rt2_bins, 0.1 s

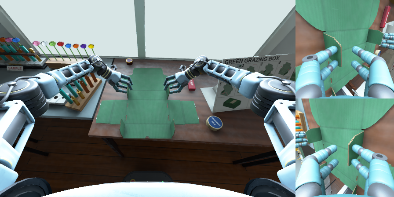R 591 -122 83, 0 65 -76, -1 -76 -65, 31, tips 19 -23 131, 19 23 131, -19 23 131, -19 -23 131. L 592 118 85, -1 -65 -76, 0 -76 65, 30, tips 19 23 131, 19 -23 131, -19 -23 131, -19 23 131. Base. Head 0 54. Camera 128 0 618, 59 0 -81, 0 -100 0

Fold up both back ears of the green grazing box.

0 128 136 123 128 128 128 187 128 128 128 128 128 128 128 128 128 128 128 128 128 121 123 128 128 128 188 128 128 128 128 128 128 128 128 128 128 128 128 128 128 128 128 128
